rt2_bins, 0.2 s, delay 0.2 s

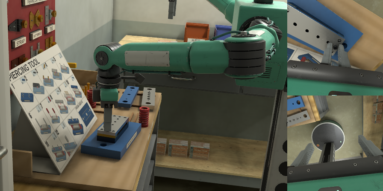R 409 -201 341, 0 0 -100, 0 -100 0, 110. L 509 548 95, -1 1 -100, -29 96 1, 15. Base. Camera 253 1670 566, 13 -94 -31, -99 -16 6

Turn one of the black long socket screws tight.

0 128 128 128 128 128 128 0 128 128 128 128 128 206 220 128 128 128
